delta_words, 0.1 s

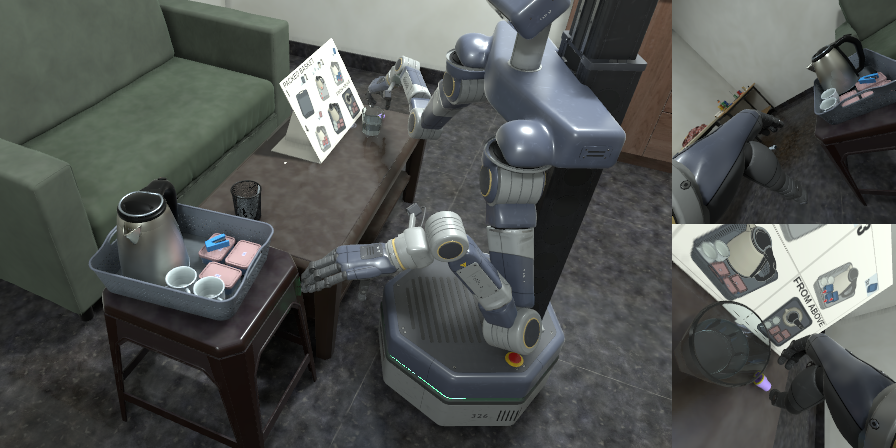R 197 1004 1901, 17 94 31, -86 -1 50, 40, tips 15 20 124, 24 74 125, 6 74 125, -10 40 66, -22 39 59. L 23 776 742, -40 91 -1, 91 41 2, 96, tips 15 12 123, 21 -106 124, 4 -106 125, -13 -107 122, -28 -104 102. Base. Camera 1477, 2 64 77, 100 -3 0

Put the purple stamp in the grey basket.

R right 2 down 9 away 3 open 1t500500500i500500500m500500500r500500499l500500500 L right 0 B500500500
